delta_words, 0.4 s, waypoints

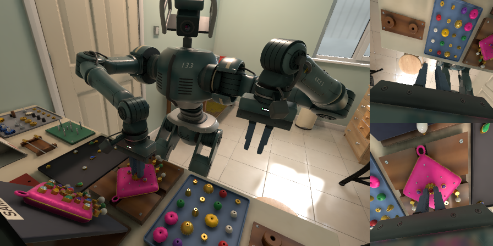R -117 399 420, 0 100 -1, -88 0 48, 13. L 187 240 362, -1 100 1, -89 -1 46, 20. Base. Camera 451, 3 46 89, 100 -7 0

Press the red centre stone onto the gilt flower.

R up 4 close 13 L right 0 B500500500
